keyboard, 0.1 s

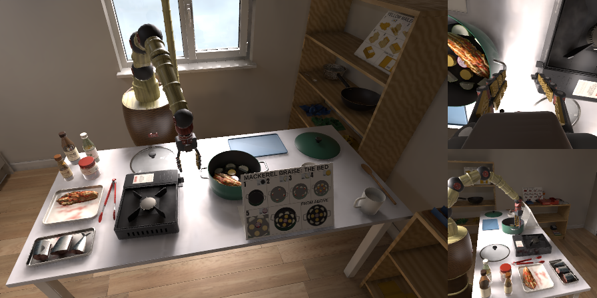R -176 853 910, 0 100 -1, -94 0 -34, 76. Base. Camera 1022, 0 63 77, 100 1 0

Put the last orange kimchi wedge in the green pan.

> a28 s3 e5
